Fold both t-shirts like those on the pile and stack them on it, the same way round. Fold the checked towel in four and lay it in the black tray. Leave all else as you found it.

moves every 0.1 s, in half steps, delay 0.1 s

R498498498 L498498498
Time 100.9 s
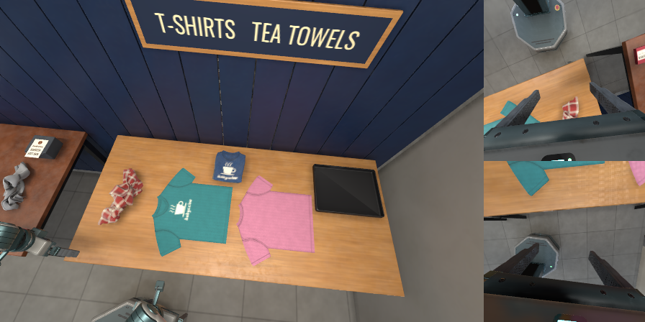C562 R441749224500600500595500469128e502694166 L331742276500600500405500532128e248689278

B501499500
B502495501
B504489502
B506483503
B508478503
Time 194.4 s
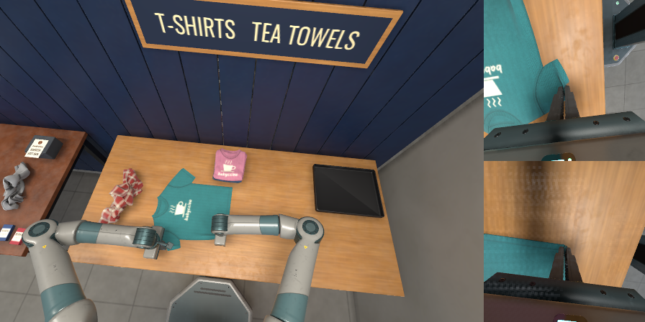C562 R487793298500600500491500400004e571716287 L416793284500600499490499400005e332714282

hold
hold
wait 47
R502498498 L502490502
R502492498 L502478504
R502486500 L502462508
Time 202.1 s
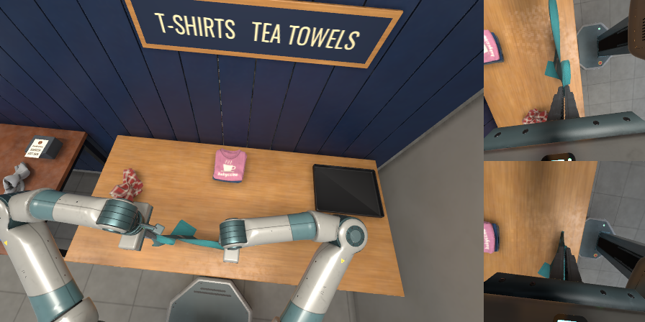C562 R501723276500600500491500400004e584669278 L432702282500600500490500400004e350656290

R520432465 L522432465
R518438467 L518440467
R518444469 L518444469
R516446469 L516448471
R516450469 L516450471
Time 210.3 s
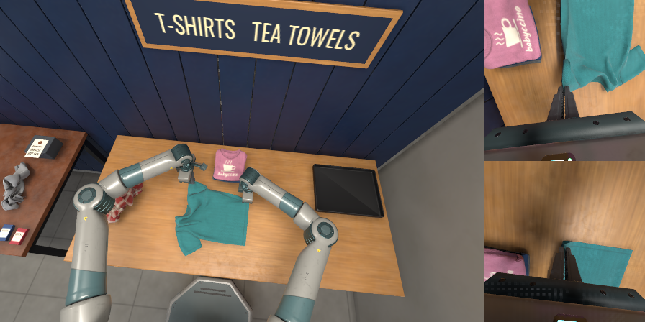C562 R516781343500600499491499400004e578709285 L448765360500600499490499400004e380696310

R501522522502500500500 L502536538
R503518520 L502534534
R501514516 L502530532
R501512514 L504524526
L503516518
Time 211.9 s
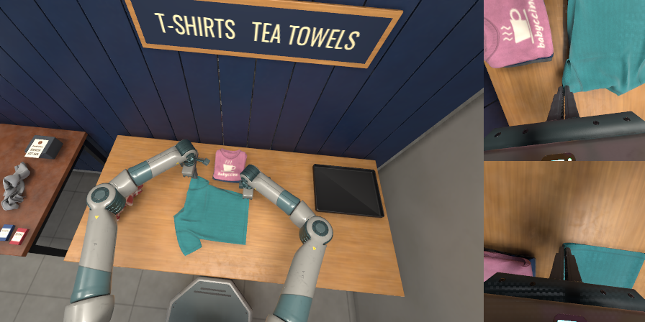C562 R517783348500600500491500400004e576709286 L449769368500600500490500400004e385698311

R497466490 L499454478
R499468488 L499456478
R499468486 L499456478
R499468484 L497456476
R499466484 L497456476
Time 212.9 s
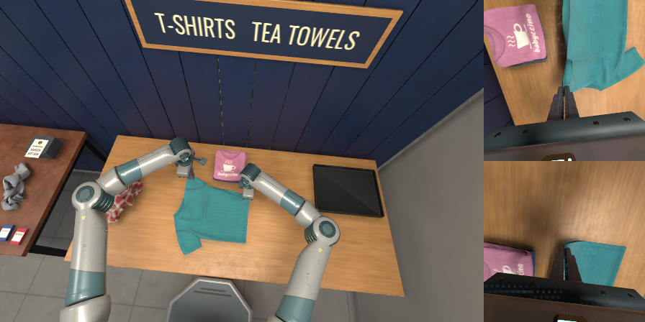C562 R516772343500600500491500400004e579704285 L448753360500600500490500400004e379690310

hold
hold
hold
R508502502 L506502500
R516508505 L514508503
R524512507 L522514507
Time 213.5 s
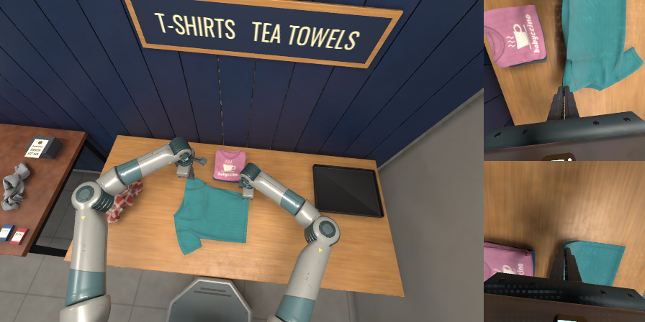C562 R517772344500600500491500400004e579704285 L449754360500600500490500400004e380690310

R527514508 L527516508
R527512508 L527514510
R527512508 L527512510
R527510508 L527510508
R527508508 L527510508
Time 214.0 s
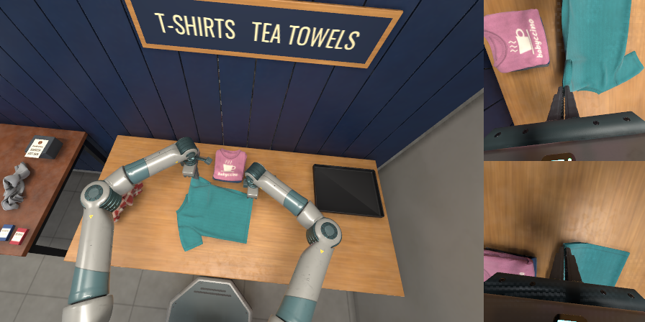C562 R522775346500600500491500400004e581705284 L454757362500600499490499400004e386692311

R529506510 L527508508
R529506510 L529508510
R529506510 L529508510
R529506510 L529508510
R529504512 L529506508
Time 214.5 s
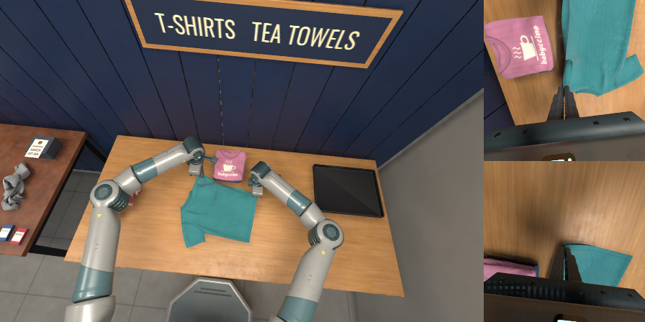C562 R528777348500600500491500400004e583706282 L460759365500600499490499400004e393693312

R529504512 L529504508
R529502512 L529504510
R531502512 L529504510
R531502512 L531502512
R531500510 L529502510
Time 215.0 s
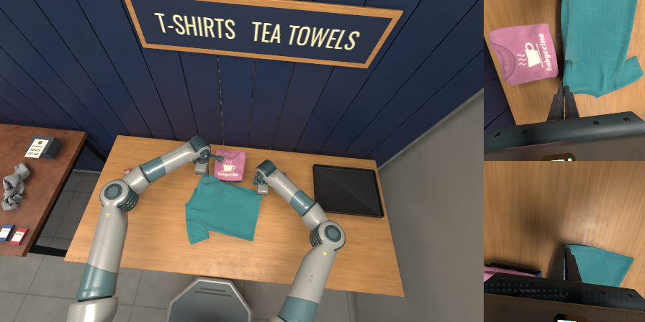C562 R535778351500600500491500400004e584706281 L466760367500600499490499400004e401693313

R520498507 L520500507
hold
hold
hold
R500498498
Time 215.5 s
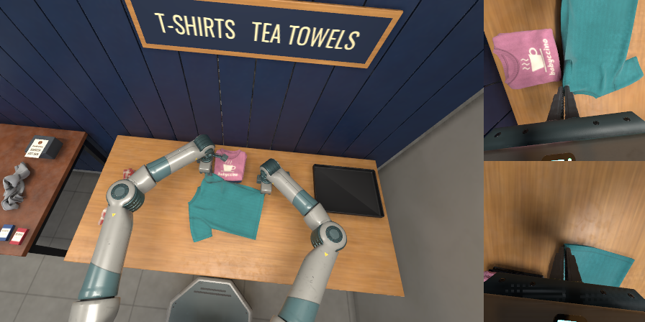C562 R537778352500600500491500400004e585706281 L469761369500600499490499400004e404694313

L500496498
hold
hold
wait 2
R504500498500504500500 L504504500500502500500
R512504497500506500500 L512508501500506500500
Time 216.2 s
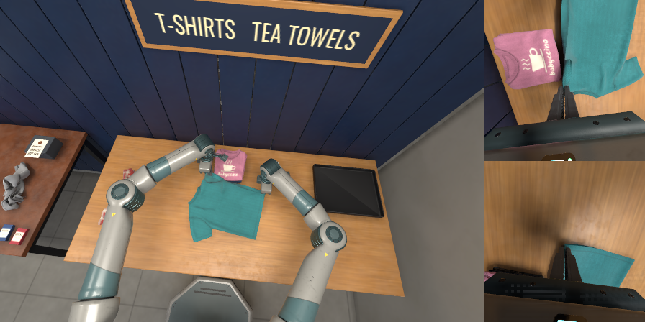C562 R538778352500600500491500400004e585706281 L469761369500600500490500401004e404693313

R518508499500508500500 L518514505500508500500
R522510499500510500500 L520514507500510500500
R522510499500510500500 L519516509502510500500
R520510497502510500500 L519516509502510500500
R518512497502510500500 L519518511502510500500
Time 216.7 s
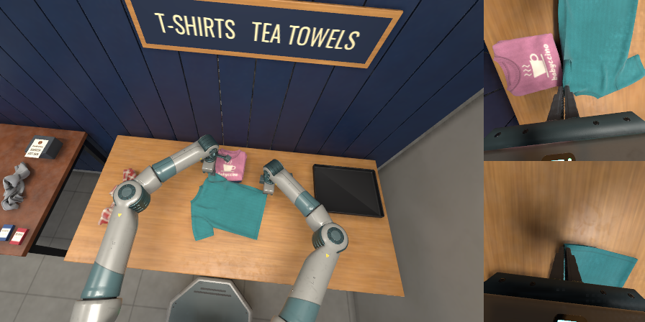C562 R542780352500600500484500401004e587707279 L473764371499600500484500401004e410695313

R518512497500508500500 L519518513500508500500
R518514497500508500500 L519522515500508500500
R518514499500510500500 L517524517500508500500
R518514499500510498500 L519526519502510498500
R518512499500510498500 L517524519502510498500
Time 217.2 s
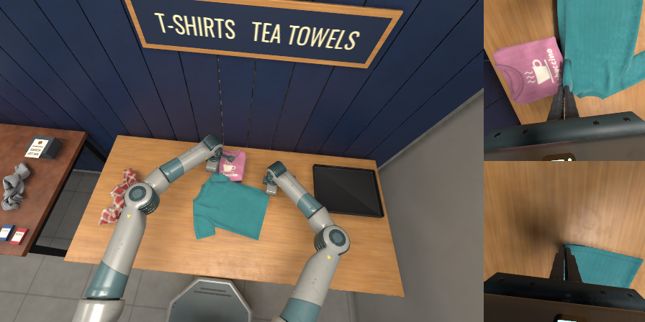C562 R545783352499600500479500402004e588709278 L477768374499600499478499402004e417697312

R512508497 L511516513
hold
hold
L498498498
hold
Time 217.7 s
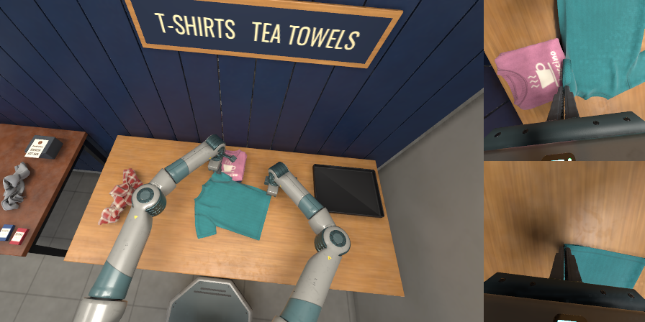C562 R547785352500600500476500403004e589709278 L479771376500600500475500403004e423699311

hold
hold
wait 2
R496496498 L496496496
hold
hold
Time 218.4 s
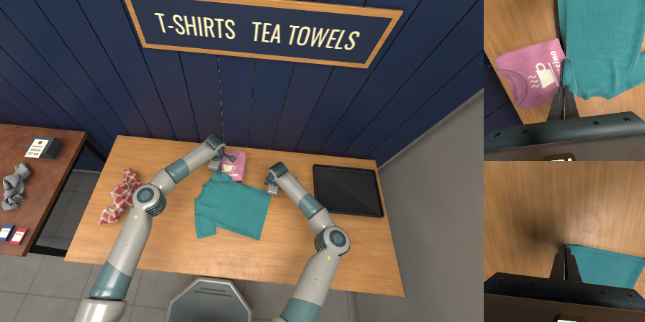C562 R547785352500600500476500403004e589709278 L479771376500600500475500403004e423699311

hold
hold
R498496496502502500500 L497486486502502500500
R498494492504504500500 L498476474504504500500
R497492490506506500500 L498470464506506500500
R497492488506508498500 L498470460506506498500
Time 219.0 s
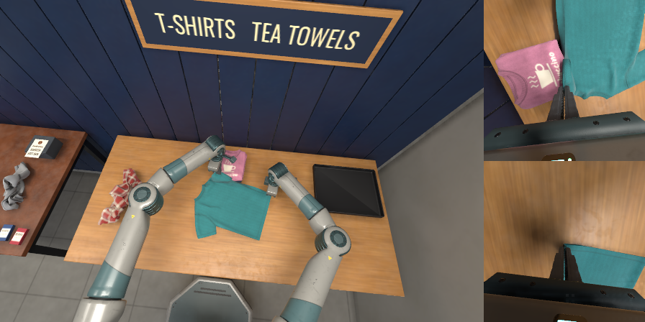C562 R547784352500600501474501403004e590709277 L479769374500600502473502404004e418698312

R495492486506508498500 L498476460506508498500
R495494486506508498500 L495484458
R495496486508504498500 L493494456504506498500
R495498486508502498500 L491500454506502498500
R495500484508500498500 L487506451508502498500
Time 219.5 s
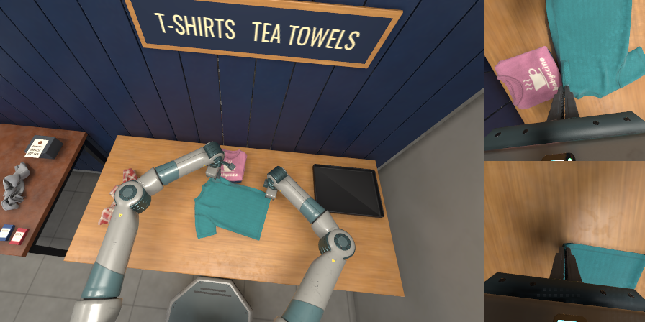C562 R547784349502600506470507405004e593709274 L479766366501600506469506405004e407696313

R493500484508500498500 L485510449508500498500
R493500484508500498500 L481514451506500498500
R493500484508500498500 L483518451506500496500e452508497
R493502484508500498500 L483524453506500496500
R493504482508500498500 L483530453508500496500
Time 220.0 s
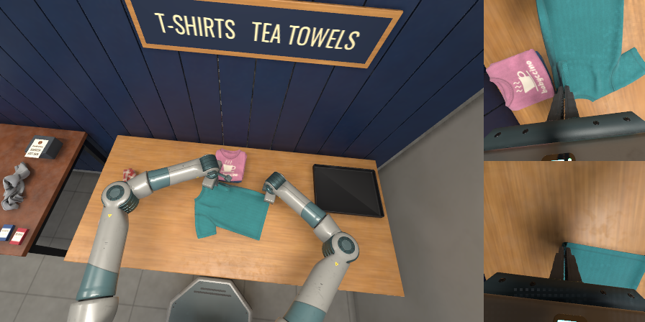C562 R546784347504599511470512405004e595710272 L476769357503599511469512406004e398697313

R493508482510500497500 L485538455508500498500
R495510482510500497500 L485544457510500497500
R493510482510500497500 L488548461510500497500
R493510484510500497500 L486550463510500497500
R495510486510502497500 L488548469508500496500
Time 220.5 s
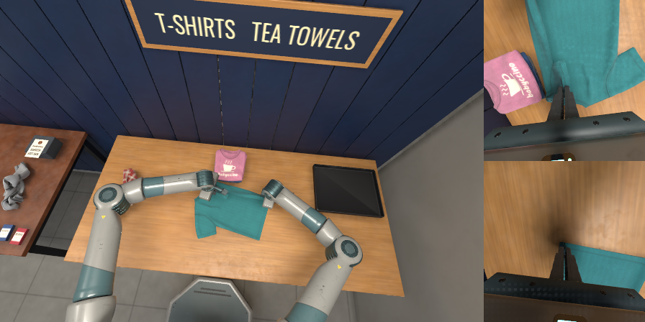C562 R545786344505598518471518406004e598711269 L474777349505598518470519407004e390701312

R495512488510502497500e506504494 L488546473508500496500
R495512488510500497500 L493546476508500496500
R495510490508500498500 L493544480508500498500
R498506492506500498500 L495528488
L498514492
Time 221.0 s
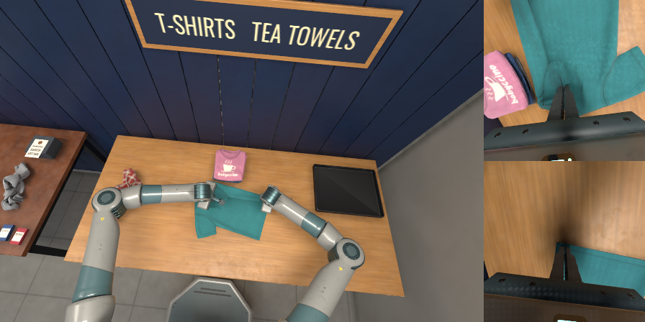C562 R544789342507597524471525408004e600712267 L472787344507597524470525408004e385707310

hold
hold
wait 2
R498498496498500500510 L498498498498500500510
R498498496494500500524 L498500496496500502524
R496498492492500502500 L496500492494500502500
